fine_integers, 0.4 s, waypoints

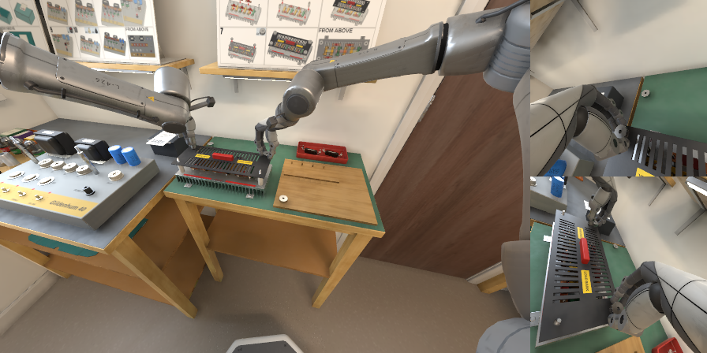R 632 -53 95, 0 0 -100, 84 55 0, 18, tips 16 34 134, 25 67 136, 7 69 135, -11 44 69. L 717 208 97, 0 0 -100, -90 -43 0, 19, tips 16 -33 134, 26 -69 135, 7 -69 135, -11 -43 70. Base. Head -5 41. Camera 140 -7 420, 75 -6 -65, -8 -100 0
63202,-5258,9525,-14924,-27596,27,1827,1580,3382,13415,2543,6708,13571,710,6950,13536,-1071,4379,6924,71703,20849,9690,-26548,16741,26,1948,1574,-3346,13417,2567,-6914,13545,652,-6914,13526,-1092,-4312,7037,0,0,0,-823,7078

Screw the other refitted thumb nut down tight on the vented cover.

63219,-5321,9541,-18498,-25305,7,327,1680,4694,13130,2456,6123,13377,612,6244,13338,-1070,4378,6528,71644,20827,9572,-22667,21699,44,348,1674,-4446,13117,2467,-6314,13345,652,-6414,13326,-1091,-4312,6615,17,-3,4,-818,7078
